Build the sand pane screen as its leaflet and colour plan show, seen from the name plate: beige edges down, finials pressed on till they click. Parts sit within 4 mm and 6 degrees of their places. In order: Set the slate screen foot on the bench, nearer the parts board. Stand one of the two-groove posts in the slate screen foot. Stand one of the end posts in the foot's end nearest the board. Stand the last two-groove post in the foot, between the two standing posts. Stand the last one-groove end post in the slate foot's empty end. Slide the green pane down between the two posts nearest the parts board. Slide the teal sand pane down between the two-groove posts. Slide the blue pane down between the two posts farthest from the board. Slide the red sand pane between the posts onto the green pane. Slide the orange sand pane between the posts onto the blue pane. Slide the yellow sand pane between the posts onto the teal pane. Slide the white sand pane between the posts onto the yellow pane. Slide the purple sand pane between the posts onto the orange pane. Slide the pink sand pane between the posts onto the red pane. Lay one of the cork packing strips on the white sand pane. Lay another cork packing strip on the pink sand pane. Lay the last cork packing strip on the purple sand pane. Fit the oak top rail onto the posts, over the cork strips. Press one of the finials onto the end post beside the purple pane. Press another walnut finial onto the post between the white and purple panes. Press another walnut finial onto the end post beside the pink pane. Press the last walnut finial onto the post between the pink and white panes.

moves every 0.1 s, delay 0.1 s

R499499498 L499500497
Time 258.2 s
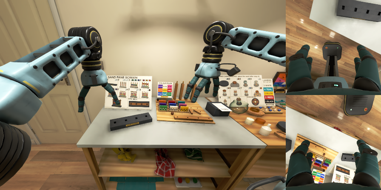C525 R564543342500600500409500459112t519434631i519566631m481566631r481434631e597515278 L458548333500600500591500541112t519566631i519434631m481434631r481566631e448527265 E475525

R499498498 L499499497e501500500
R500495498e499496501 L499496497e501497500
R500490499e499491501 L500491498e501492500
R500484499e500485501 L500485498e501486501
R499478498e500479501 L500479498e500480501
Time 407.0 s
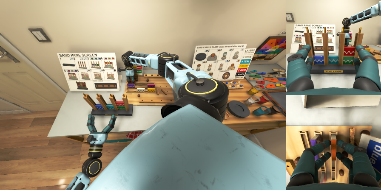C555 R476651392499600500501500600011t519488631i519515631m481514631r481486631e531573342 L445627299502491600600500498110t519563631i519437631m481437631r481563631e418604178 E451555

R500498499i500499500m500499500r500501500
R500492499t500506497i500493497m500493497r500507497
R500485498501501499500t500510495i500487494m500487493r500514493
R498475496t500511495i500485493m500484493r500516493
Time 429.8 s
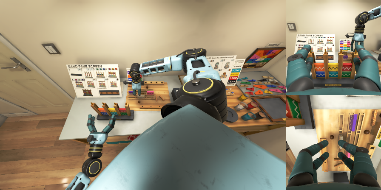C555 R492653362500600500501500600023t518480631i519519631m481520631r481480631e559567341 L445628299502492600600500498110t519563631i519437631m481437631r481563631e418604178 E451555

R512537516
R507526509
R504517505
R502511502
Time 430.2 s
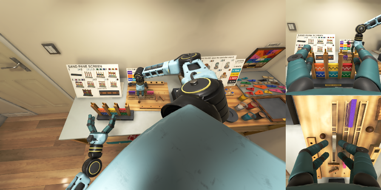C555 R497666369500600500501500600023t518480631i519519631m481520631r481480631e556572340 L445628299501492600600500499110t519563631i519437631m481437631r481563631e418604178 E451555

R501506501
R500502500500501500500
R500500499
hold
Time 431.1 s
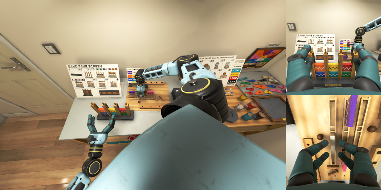C555 R497670369500600500502500600023t518480631i519519631m481520631r481480631e555573340 L445628299502491600600500498110t519563631i519437631m481437631r481563631e418604178 E451555

R501515497
R500514498
R500510498
R500506499
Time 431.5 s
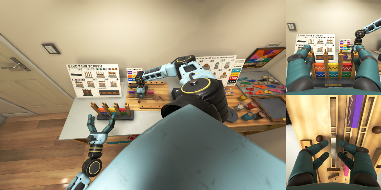C555 R497675369500600500502500600023t518480631i519519631m481520631r481480631e553575340 L445627299501491600600500499110t519563631i519437631m481437631r481563631e418604178 E451555

hold
hold
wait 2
Rt500504501i500496501m500494500r500506500
hold
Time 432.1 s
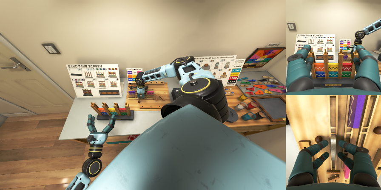C555 R497676369500600500502500600023t518480631i519519631m481520631r481480631e552575340 L445627299502491600600500499110t519563631i519437631m481437631r481563631e418604178 E451555

Rt500504500i500496500m500494499
Rt500506500i500494500m500494500r500506500
Rt500506500i500494500
Rt500503499i500495498m500495498r500505498
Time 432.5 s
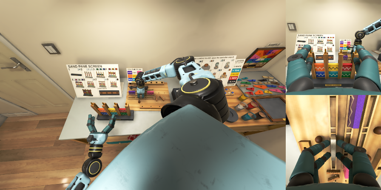C555 R497676369500600500502500600013t518485631i519515631m481513631r481486631e552575340 L445627299502491600600500498110t519563631i519437631m481437631r481563631e418604178 E451555

Rt500505497i500490495m500489495r500511495
Rt500509495i500484492m500483492r500517492
R500495499m500484492r500516492
R500488499r500516492
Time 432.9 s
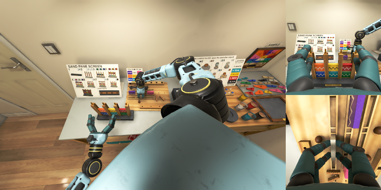C555 R497676369500600500502500600007t518488630i519511630m481512631r481488631e552575340 L445627299502491600600500498110t519563631i519437631m481437631r481563631e418604178 E451555

R499479497
R496472494
R486469487
R474470477
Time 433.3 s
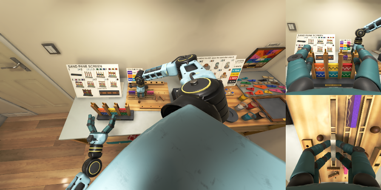C555 R497671369500600501502499600007t518488630i519511630m481511631r481489631e554573340 L445627299502491600600500498110t519563631i519437631m481437631r481563631e418604178 E451555

R461468467
R453464460
R449457457
R450450457
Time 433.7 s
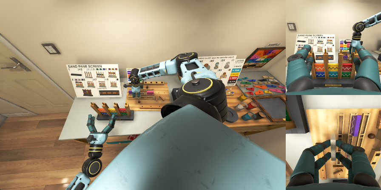C555 R487661360500600501502499600007t518488630i519511630m481511630r481489631e553571341 L445627299501491600600500499110t519563631i519437631m481437631r481563631e418604178 E451555

R452444459
R454439461
R456438462
R456437462
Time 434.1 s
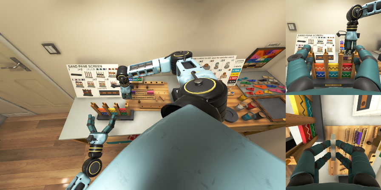C555 R471645348500600501502499600007t518488630i519511630m481511630r481489631e545570343 L445627299501491600600500499110t519563631i519437631m481437631r481563631e418604178 E451555

R457440462
R458446463
R461459466
R466475470
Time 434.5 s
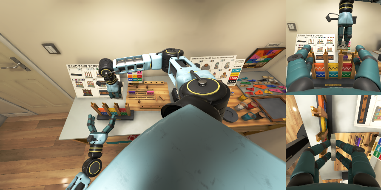C555 R457626337500600501502499600007t518488630i519511630m481511630r481489631e534568344 L445627299501491600600500499110t519563631i519437631m481437631r481563631e418604178 E451555

R474490477
R482499483
R488502489
R493503493
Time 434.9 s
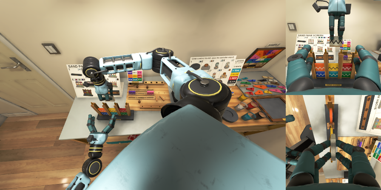C555 R448620329500600500502500600007t518488630i519511630m481511630r481489631e523568343 L445627299501491600600500499110t519563631i519437631m481437631r481563631e418604178 E451555

R496502495
hold
hold
hold
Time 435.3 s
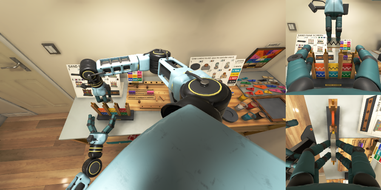C555 R446621327500600500502500600007t518488630i519511630m481511630r481489631e521568342 L445627299501491600600500499110t519563631i519437631m481437631r481563631e418604178 E451555

hold
R499504499499500497500
R497509500499500494500
R495513499500500491500
R494514499500500491500
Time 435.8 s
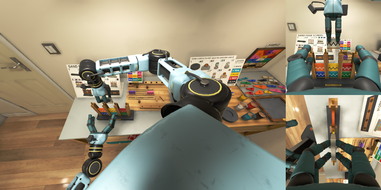C555 R445622327503600500502500600007t518488630i519511630m481511630r481489631e519569342 L445627299501491600600500499110t519563631i519437631m481437631r481563631e418604178 E451555

R496515499
R499515499
R501515499
R503517499501500502500
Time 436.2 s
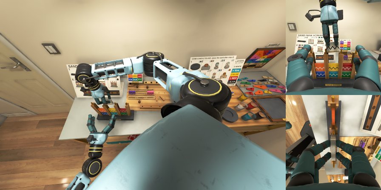C555 R444627327511599499502500600007t518488630i519511630m481511630r481489631e514570340 L445627299501491600600500499110t519563631i519437631m481437631r481563631e418604178 E451555

R505524499501500506500
R507532499500500510500
R506535499500500509500
R505534499
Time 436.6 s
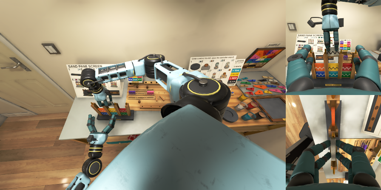C555 R445634327506600500502500600007t518488630i519511630m481511630r481489631e517573340 L445627299502491600600500498110t519563631i519437631m481437631r481563631e418604178 E451555

R503526499500500503500
R501518499
hold
R500504499
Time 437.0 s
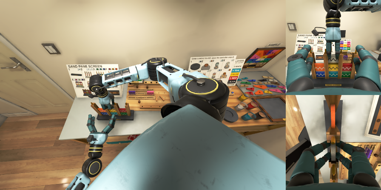C555 R445644327501600500502500600007t518488630i519511630m481511630r481489631e520576339 L445627299502491600600500499110t519563631i519437631m481437631r481563631e418604178 E451555

R501501499
hold
hold
hold
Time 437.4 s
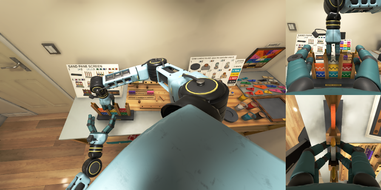C555 R445645327501600500502500600007t518488630i519511630m481511630r481489631e520577339 L445627299502491600600500498110t519563631i519437631m481437631r481563631e418604178 E451555

Rt500506497i500489495m500488494r500512494
Rt500502499i500496498m500496498r500504498
Rt500499500i500501500m500501500r500499500
Rt500497500i500503500m500503500r500497500
Rt500495500i500505500m500505500r500495500
Rt500494500i500506500m500506500r500493500
Rt500496501r500495501
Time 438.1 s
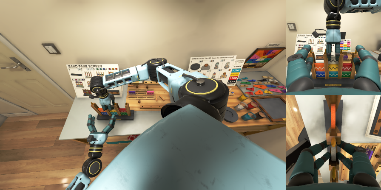C555 R445645327501600500502500600015t518484630i519515630m481515631r481485631e520577339 L445627299502491600600500498110t519563631i519437631m481437631r481563631e418604178 E451555

Ri500503501
R501498499r500499500
R501492499
R501484499
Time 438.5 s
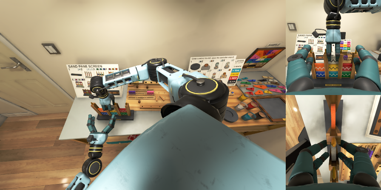C555 R446645327501600500502500600022t518481631i519519631m481519631r481481631e520577339 L445627299502491600600500498110t519563631i519437631m481437631r481563631e418604178 E451555

R501471500
R502459501
R505451506
R508448513500500501500
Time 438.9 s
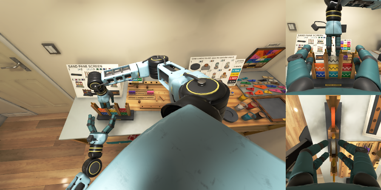C555 R446636327500600500502500600022t518481631i519519631m481519631r481481631e521574340 L445627299502491600600500498110t519563631i519437631m481437631r481563631e418604178 E451555

R513458522
R518473529499500501500
R523498538499500501500
R527519544
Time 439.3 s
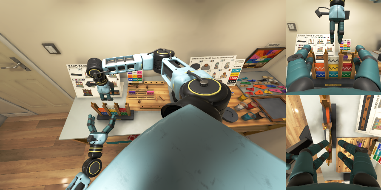C555 R450624334499600500502500600022t518481631i519519631m481519631r481481631e525568343 L445627299502491600600500498110t519563631i519437631m481437631r481563631e418604178 E451555

R530537550500500502500
R531547552
R532553553501500502500
R532555553501499502500
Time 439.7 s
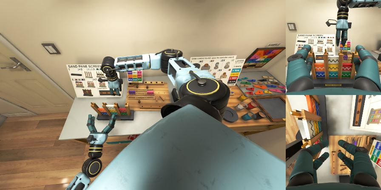C555 R458635349497600499502501600022t518481631i519519631m481519631r481481631e535569344 L445627299502491600600500498110t519563631i519437631m481437631r481563631e418604178 E451555

R532556553501499503500
R531556552
R529553549501500502500
R527549544502500502500
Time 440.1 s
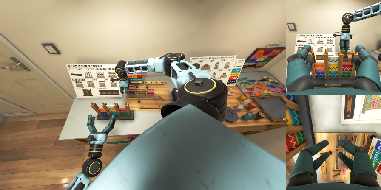C555 R468652366495600498501502600022t518481631i519519631m481519631r481481631e539573343 L445627299502492600600500498110t519563631i519437631m481437631r481563631e418604178 E451555

R522541535
R517533526502500502500
R511523517
R508516511
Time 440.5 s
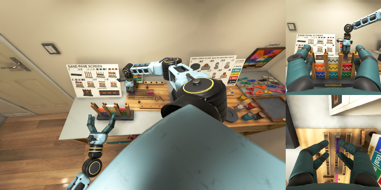C555 R475666378494600499501501600022t518481631i519519631m481519631r481481631e537578341 L445627299501492600600500499110t519563631i519437631m481437631r481563631e418604177 E451555

R504510506
R503506504
hold
hold
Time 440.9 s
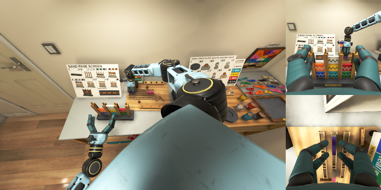C555 R476669380493600500501501600022t518481631i519519631m481519631r481481631e536580340 L445627299501491600600500499110t519563631i519437631m481437631r481563631e418604178 E451555

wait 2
R500503499500501500500
R501508500
R501513500
R501515499
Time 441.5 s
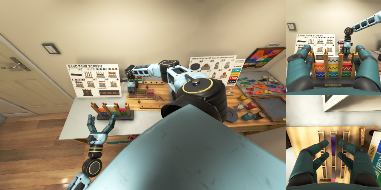C555 R476670381493600500502500600022t518481631i519519631m481519631r481481631e535580340 L445627299502491600600500499110t519563631i519437631m481437631r481563631e418604178 E451555

R501513499
R500510498
hold
hold
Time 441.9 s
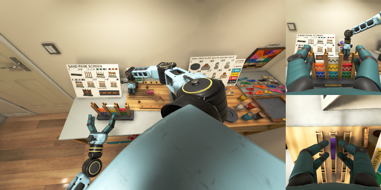C555 R477675381493600499502501600022t518481631i519519631m481519631r481481631e532582338 L445627299501491600600500499110t519563631i519437631m481437631r481563631e418604178 E451555

R500500499
hold
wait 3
Rt500505500i500494500m500496500r500505500
hold
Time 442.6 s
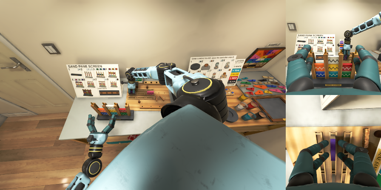C555 R476676381493600500502500600022t518481631i519519631m481519631r481481631e532583338 L445627299502491600600500499110t519563631i519437631m481437631r481563631e418604178 E451555

Rt500505500
Rt500505500i500494500m500496500r500505500
Rt500504500m500496500r500505500
Rt500501500i500499500
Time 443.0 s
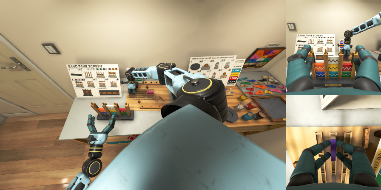C555 R476676381493600500502500600011t518487631i519513631m481515631r481486631e532583338 L445627299502491600600500498110t519563631i519437631m481437631r481563631e418604178 E451555

R501498499m500496500r500501500
R501492499t500505498i500491497m500495498r500506498
R500484498501501500500t500510496i500484493m500488495r500513494
R497475495t500513494i500480490m500484492r500518491
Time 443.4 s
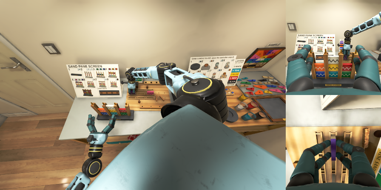C555 R477675381493600500502500600009t518487631i519513632m481513631r481487631e532583338 L445627299502491600600500498110t519563631i519437631m481437631r481563631e418604178 E451555

R492470489i500481491
R481469477500500500500r500516492
R469469465
R459466454
